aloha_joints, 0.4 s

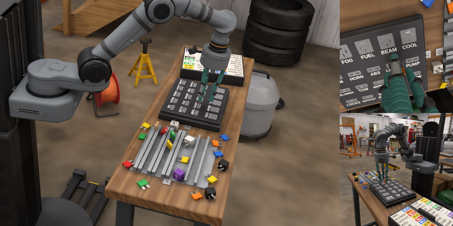R joints 2 -20 36 75 -23 86 -28, 603 129 88, -7 1 -100, 35 -94 -4, 34. Torso joints 732. Base. Camera 499 -1274 927, -1 83 -55, 99 8 11
[0.037, -0.348, 0.631, 1.315, -0.400, 1.497, -0.491, 0.27, 0.732, 0.000, 0.000, 0.000]

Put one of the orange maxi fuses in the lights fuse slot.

[0.025, -0.353, 0.648, 1.314, -0.385, 1.475, -0.468, 0.18, 0.732, 0.000, 0.000, 0.000]
